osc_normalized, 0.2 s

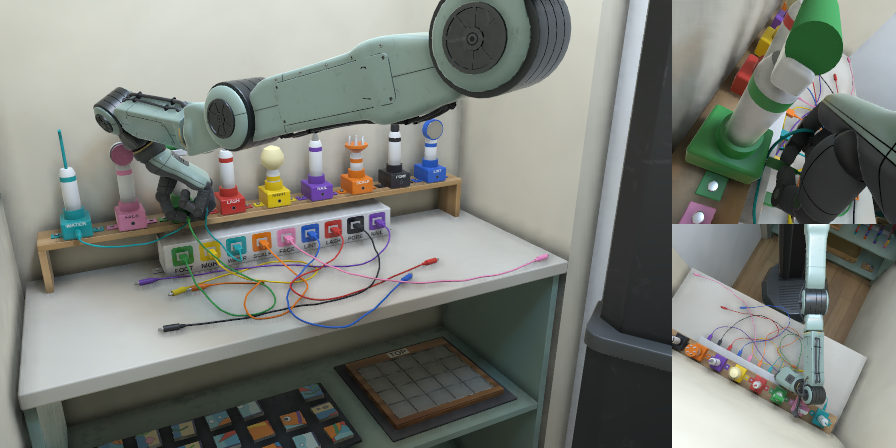R 762 -158 115, 9 5 -99, -67 -74 -10, 0, tips 21 47 129, 25 69 132, 8 54 75, -14 52 67. Base. Camera -130 632 533, 52 -78 -35, -84 -55 -2

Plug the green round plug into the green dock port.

[0.022, -0.015, 0.001, -0.045, -0.045, -0.016, 1.00, 0.000, 0.000, 0.000, 0.000, 0.000, 0.000, 0.000, 0.000, 0.000, 0.000, 0.000, 0.000, 0.000, 0.000, 0.000]
